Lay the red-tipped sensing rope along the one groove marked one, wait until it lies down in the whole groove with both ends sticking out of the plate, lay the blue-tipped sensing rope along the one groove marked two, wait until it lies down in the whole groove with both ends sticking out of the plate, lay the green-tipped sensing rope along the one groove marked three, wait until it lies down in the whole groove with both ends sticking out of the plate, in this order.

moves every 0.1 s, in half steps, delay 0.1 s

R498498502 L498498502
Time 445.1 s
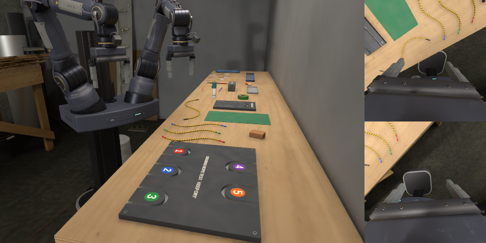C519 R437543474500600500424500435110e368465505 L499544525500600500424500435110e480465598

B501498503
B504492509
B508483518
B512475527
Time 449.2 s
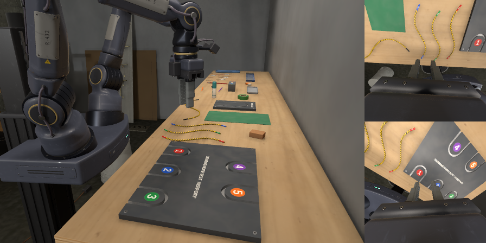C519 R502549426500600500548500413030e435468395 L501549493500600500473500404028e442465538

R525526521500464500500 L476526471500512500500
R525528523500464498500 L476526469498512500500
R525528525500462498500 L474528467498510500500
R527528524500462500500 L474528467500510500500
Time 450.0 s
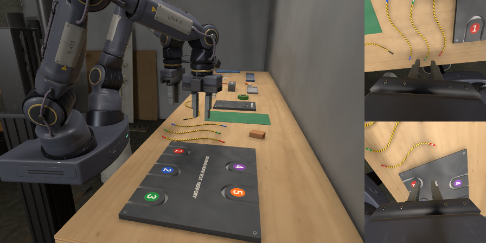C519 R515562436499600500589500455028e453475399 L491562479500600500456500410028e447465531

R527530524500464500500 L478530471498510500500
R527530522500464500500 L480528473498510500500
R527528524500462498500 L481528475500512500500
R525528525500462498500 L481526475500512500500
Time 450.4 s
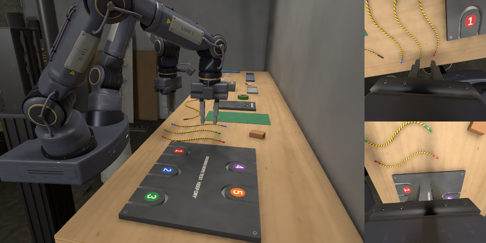C519 R521569442499600500598501482028e461481401 L487569473500600500449500414028e451466527

R523526523500464500500 L483524479500510500500
R523526521500462500500 L483524483500510500500
R523524519500462498500 L487524485500512500500
R521522519500464498500 L489522487500512500500
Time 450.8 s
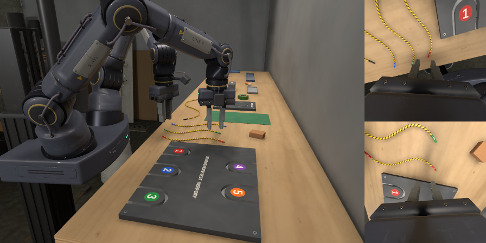C519 R527575447499600500599501510028e469487404 L483575468500600500442500419028e455468522

R519518517500464500500 L491520490498512498500
R515518517500462500500 L494518494498512498500
R513516513500464498500 L496514498500510500500
R513514511502462500500 L498512500500510500500
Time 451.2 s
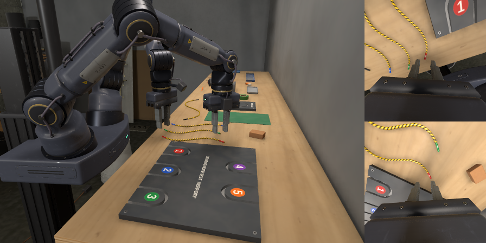C519 R532580450499600500593501537028e474493406 L482580465500600499435500424028e457469519

R511510509502462500500 L498510500500512500500
R506506508500464500500 L498508500500512500500
R502502506500468498500 L498504500500510500500
R500502504500474498500 L498502500500508500500
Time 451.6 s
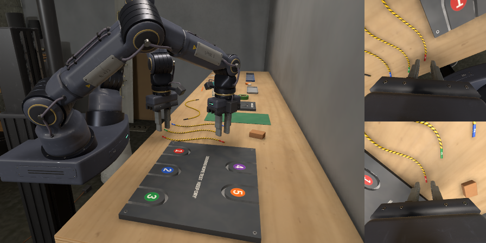C519 R534582452499600500579500562028e477497406 L482582465500600500429500430028e459470518

R498500500500484500500
hold
R498498500
hold
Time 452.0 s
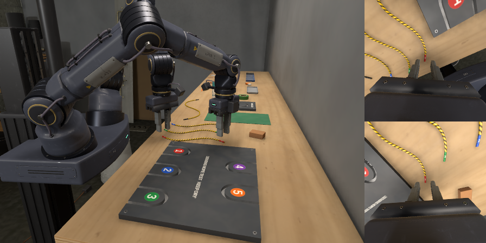C519 R534583453500600500570500571028e477497406 L482583465500600500426500433028e459470518

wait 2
L498498502
R496498500
L496498500
hold
L498498500
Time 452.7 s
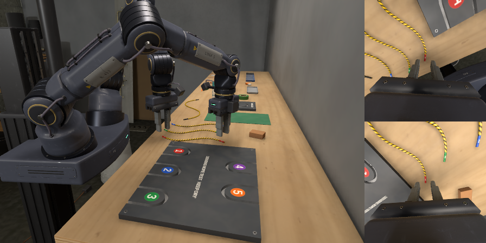C519 R534582453500600500570500571028e477497406 L482582465500600500426500433028e459470518

hold
R498504500500502500500 L498504500
R498514502500504500500 L498514500500502500500
R500522500500506500500 L500522502
R500524500 L500526502500502500500
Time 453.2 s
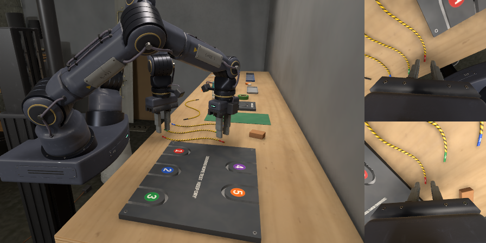C519 R534585453500600500572500570028e478498406 L482584465500600500426500433028e460471518

R498520500500504500500 L498522500
R498518500 L498518500
R498512500 L498512500
R498508500 L498508500
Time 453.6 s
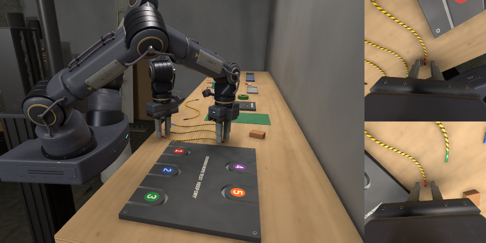C519 R534589453499600500573500568028e479500406 L482589466500600500425500434028e463472515

L498504500
hold
hold
R500498500500500498472 L498498500500500500472
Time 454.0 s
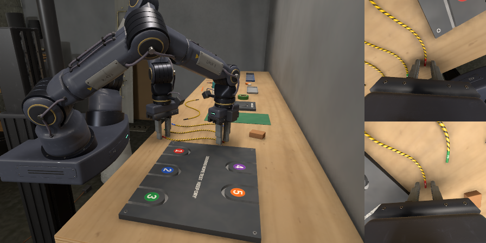C519 R534590453499600500573500568028e479500406 L482590465500600500425500434028e463473514

hold
hold
hold
hold
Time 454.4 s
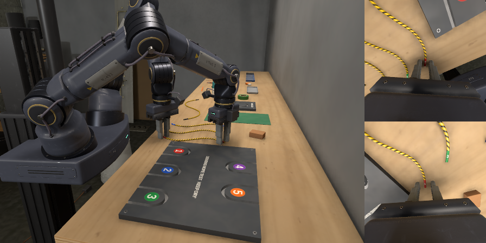C519 R534590453500600500573500568023e479500406 L482590465500600500425500434011e463473514

hold
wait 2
L498498500
R498490500 L498490500
R498478500 L498480500
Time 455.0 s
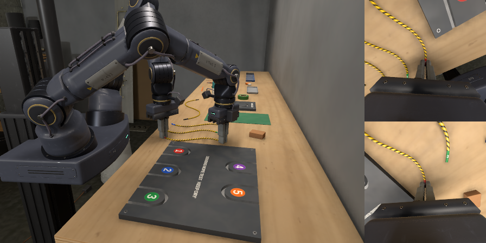C519 R534590453500600500573500568004e479500406 L482590465500600500425500434004e463473514

R498468502 L498470500
R498466502 L500466502
R498476502 L500478502
L498492500
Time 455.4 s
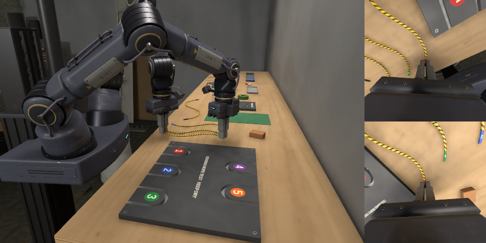C519 R534585453500600500573500568004e478498406 L482584465500600500425500434004e460471517

hold
hold
R496496496500510500500 L498496502500498498500
R494494494500520500500 L498492502500496498500
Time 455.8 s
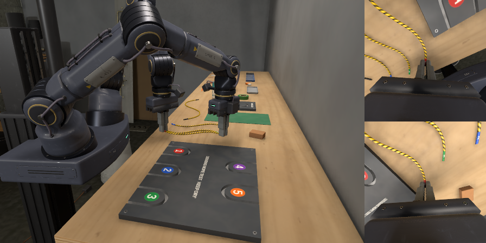C519 R534583453500600500573500568004e477497406 L482584465500600500425500434004e460471518

R490492493500526500500e496496492 L498490500500494500500
R487490491500528500500 L500492500500494500500
R485490487500532500500 L500492498500494500500
R483492487500532500500 L500492498500492500500
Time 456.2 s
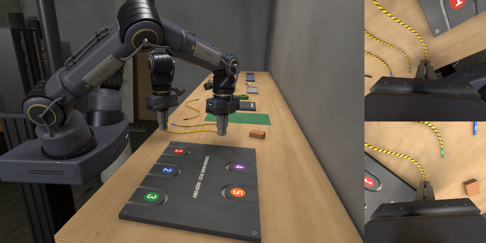C519 R533582451500600500584500554004e476496405 L482582466500600500428500431004e459470518

R481492487500530502500 L500492496500492500500
R479492485498530502500 L498494494498492500500
R479494485498532504500 L498494494496494502500
R477494487498530506500 L498494494496494504500
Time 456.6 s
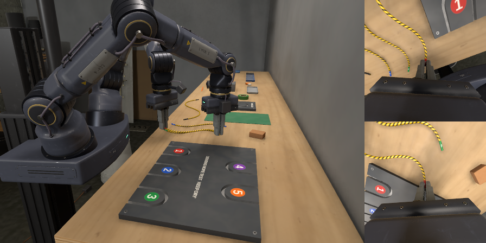C519 R529581448499600500594501533004e473492404 L482581465500600499432499427004e458470518

R475494487498530508500 L500494492494492504500
R475494487498530508500 L497494490492492506500
R475494487499530510500 L495494488492494506500
R475494485499530512500 L495494488490494507500
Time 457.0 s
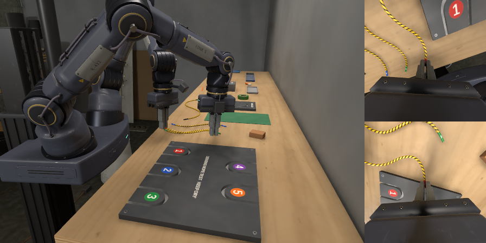C519 R525580445494600500599506511004e470489403 L482580463496600495436494424004e459470520

R473494486501530514500 L495496488488492509500
R473496486501530514500 L495496488488492509500
R473498486503530516500 L495496486488494509500
R473498486503530516500 L495498486488494509500
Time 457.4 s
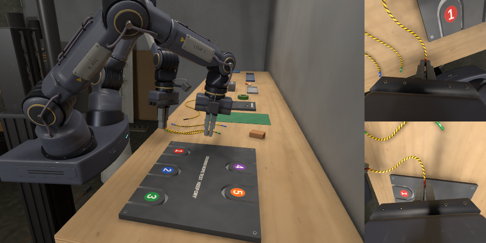C519 R520579443486599502599514491004e469488401 L481579461491599488440486421004e460471522

R473496486503530514500 L495498486488492509500
R473496486505530514500 L495498486488492509500
R473498484505532512500 L493498486488494507500
R473500484505532512500 L493498486488494507500
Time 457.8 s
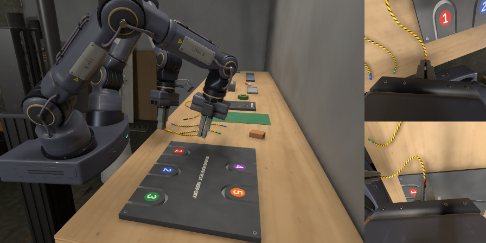C519 R514579439475597509591526467004e467488398 L481579457485597479446474420004e463472524

R473500484505530510500 L493500486490492507500
R473500486506530508500 L493500486492492506500
R473500486504530508500 L493500486492494504500
R475500485504530506500 L493502486494494502500
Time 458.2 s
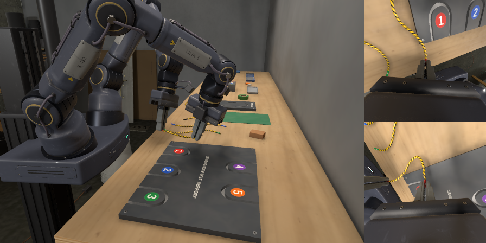C519 R509579435472594519579534448004e464486393 L480579454482594471452466419004e464474526

R475500485502530504500 L493502486496492502500
R475502483502530500500 L495502486498492500500
R473502486500530500500 L495502488500494500500
R473502486500530500500 L495502488500494500500
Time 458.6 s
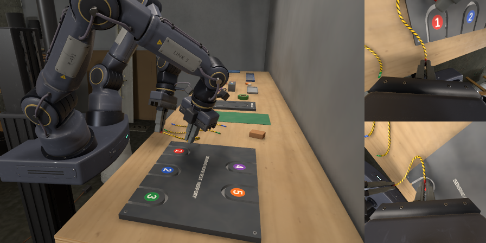C519 R504579432475593527564537433004e458483389 L479579451482593467457463418004e465474525

R473502488500530500500 L497502488500492500500
R473504486500530500500 L497504490500492498500
R473504486500530500500 L497506490500494498500
R471504488500528500500 L497506490500494500500
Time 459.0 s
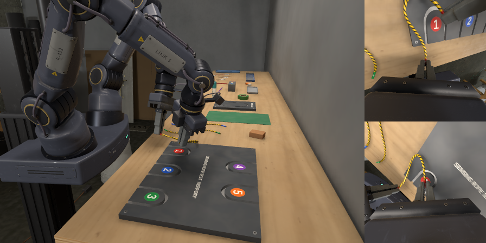C519 R498580429481593532547537420004e451479387 L478580448484593466461463416004e465474522

R469504488500526500500 L502504492500494500500
R467504488500526500500 L504504494500494500500
R465504492500526500500 L504504494500494500500
R464506494500522500500 L506506492500494500500
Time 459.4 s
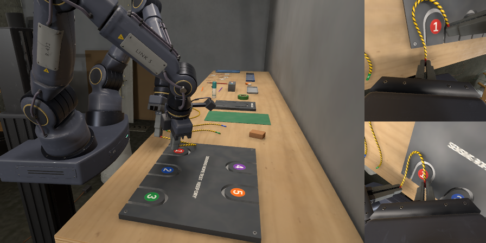C519 R492581426489593536529537412004e443475385 L479581446486593466465463414004e466474520

R460506498500520500500 L508506492
R460506500500520500500 L508506492500496500500
R464506506500516500500 L508506494500496498500
R471506510500512502500 L508506494498496498500
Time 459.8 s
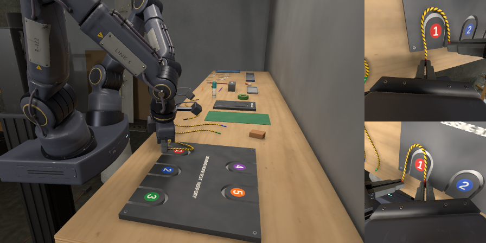C519 R485583425494593537516537409004e436472385 L480583444487593466467463413004e467475518

R477506511500510502500 L506506494
R483504509500508500500 L504504496500498500500
R488502507 L502502498
hold
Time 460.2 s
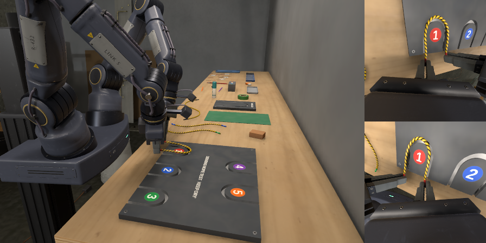C519 R479585426497593537507538408004e433471386 L482584443488593465470463412004e468476516

hold
hold
hold
R498500500499500514500 L496502500502500508500
R496500500498500526500 L494506500505500516500
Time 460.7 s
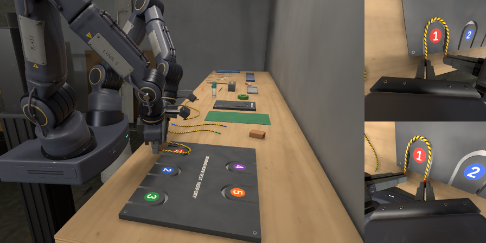C519 R479585427497593537506538408004e433471386 L482585442488593465470463412004e468476516

R498502504498500530500 L498508500505500514500
R498502506498500528500 L498508500502500508500
R498504504497500522500 L498508500
R498504502499500514500 L498508502498500498500
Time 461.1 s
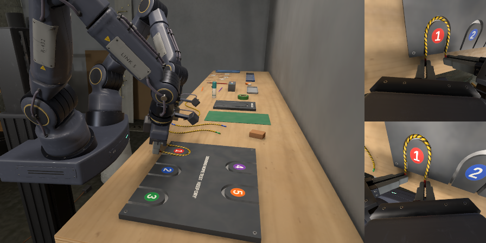C519 R479585427479591536499536407004e442474387 L482586442480592468473463411004e472479515

R496504498 L498508502498500494500
R496504496500500498500 L498506502498502492500
R498506496499500490500 L498502502498512494500
R498508500501502486500 L500502504498522496500
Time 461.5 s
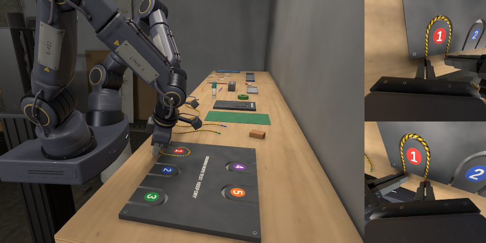C519 R479586427474590535497536407004e445475387 L482588442482593467471463412004e472479514

R498506502501506484500 L500502506500526498500
R498504502501512486500 L500500506500528498500
R498502504499522490500 L500498504500522500500
R498500506500530494500 L500498502500514500500
